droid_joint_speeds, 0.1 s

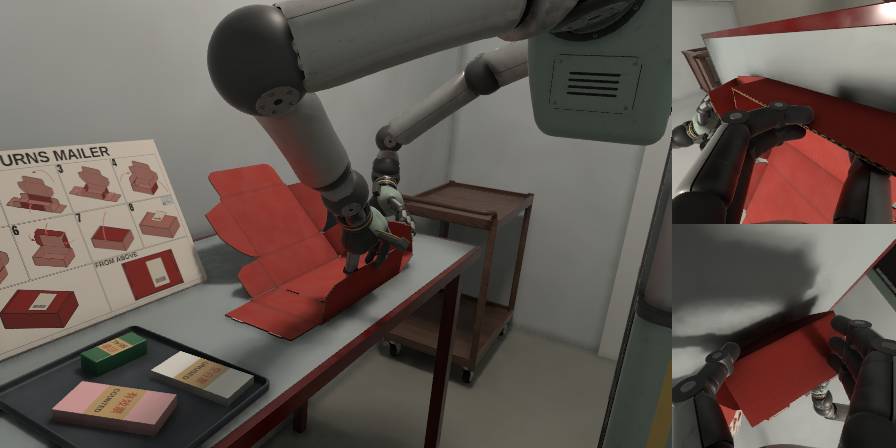R joints 73 40 -117 64 -48 58 -57, 463 -207 46, -38 72 -58, -90 -13 42, 95, tips 0 -57 145, 23 55 147, 0 55 147, -23 55 147. L joints 65 47 -111 115 -16 -8 38, 390 0 73, 9 -73 -68, 20 68 -70, 48, tips 0 80 143, 23 15 125, 0 14 133, -23 -74 147. Torso joints 817. Base. Camera -17 865 407, 48 -83 -28, -86 -51 6

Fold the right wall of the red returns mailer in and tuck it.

[0.04, 0.28, 0.30, 0.55, 0.03, -0.51, 0.20, 0.25, 0.000, 0.000, 0.000, 0.000, 0.000, 0.000, 0.000, 0.000, 0.000, 0.000, 0.000, 0.000, 0.00, 0.01, 0.00, 0.00, 0.00, 0.01, 0.00, 0.61, 0.000, 0.000, 0.000, 0.000, -0.039, 0.035, 0.000, 0.000, 0.000, 0.000, 0.000, 0.000, 0.000, 0.000, 0.000, 0.00]
